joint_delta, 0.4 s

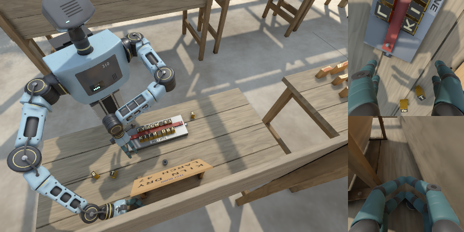R joints 78 44 -117 61 1 31 164, 635 -219 897, 48 67 -56, 83 -56 4, 0, tips 19 -6 131, 19 7 131, -19 5 130, -19 -8 131. L joints 85 -1 -101 94 -96 80 96, 343 -99 944, 0 0 -100, 100 1 0, 112, tips 19 66 131, 19 -66 131, -19 -66 131, -19 66 131. Torso joints 761. Base. Camera 797 -151 1791, -41 36 -84, 68 74 -1

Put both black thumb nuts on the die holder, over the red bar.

R500555498527494523481500t500503499i500496498m500496499r500504498 L500499500498501501499500t500500500i500500500m500500500r500500500 B500500500
